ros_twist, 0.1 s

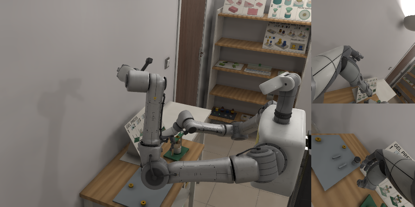R 636 -246 171, 0 0 -100, 92 40 0, 39, tips 14 23 134, 26 78 136, 7 78 135, -11 43 71. L 652 109 767, -4 -89 -45, -98 13 -16, 104, tips 9 10 133, 25 -112 135, 7 -113 135, -11 -113 131. Base. Camera 101 1242 1252, 34 -83 -44, -92 -39 3

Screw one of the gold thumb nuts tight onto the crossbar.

right_twist: {linear: {x: -0.003, y: 0.238, z: 0.005}, angular: {x: 0.01, y: 0.04, z: 0.64}}
right_gripper: {position: 0.039}
right_thumb: {thumb_x: 0.000, thumb_y: 0.000, thumb_z: 0.000}
right_index: {index_x: 0.000, index_y: 0.000, index_z: 0.000}
right_middle: {middle_x: 0.000, middle_y: 0.000, middle_z: 0.000}
right_ring: {ring_x: 0.000, ring_y: 0.000, ring_z: 0.000}
left_twist: {linear: {x: 0.000, y: 0.000, z: 0.000}, angular: {x: 0.00, y: 0.00, z: 0.00}}
left_gripper: {position: 0.104}
left_thumb: {thumb_x: 0.000, thumb_y: 0.000, thumb_z: 0.000}
left_index: {index_x: 0.000, index_y: 0.000, index_z: 0.000}
left_middle: {middle_x: 0.000, middle_y: 0.000, middle_z: 0.000}
left_ring: {ring_x: 0.000, ring_y: 0.000, ring_z: 0.000}
cmd_vel: {linear: {x: 0.000, y: 0.000}, angular: {z: 0.00}}
